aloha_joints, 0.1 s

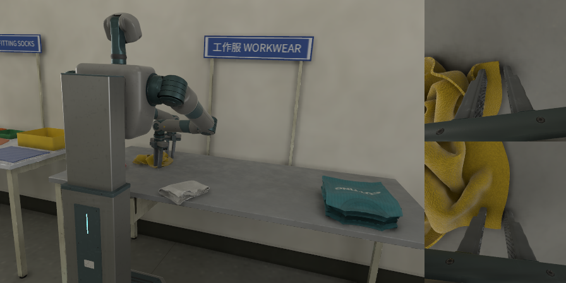R joints 63 9 -90 89 -118 80 109, 550 66 814, 4 7 -100, -47 -88 -8, 30. L joints 74 -4 -103 21 94 -75 -107, 766 82 814, -6 6 -100, 73 -68 -8, 30. Torso joints 795. Base. Camera -1044 -733 1375, 94 26 -22, 28 -96 5
[1.287, -0.071, -1.804, 0.364, 1.638, -1.303, -1.860, 0.23, 1.104, 0.165, -1.575, 1.549, -2.058, 1.403, 1.895, 0.24, 0.795, 0.000, 0.000, 0.000]

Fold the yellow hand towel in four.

[1.283, -0.071, -1.806, 0.360, 1.636, -1.313, -1.862, 0.20, 1.101, 0.163, -1.574, 1.544, -2.067, 1.392, 1.894, 0.18, 0.795, 0.000, 0.000, 0.000]
